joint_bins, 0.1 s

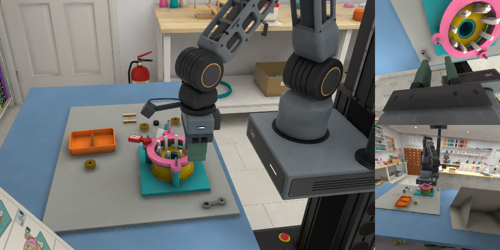R joints -28 13 118 -1 49 30, 398 174 127, 0 -1 -100, -3 -100 1, 33. Torso joints 510. Base. Camera 529 799 573, -15 -84 -52, -99 16 3

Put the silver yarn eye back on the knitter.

119 131 133 127 119 127 89 128 128 128 128
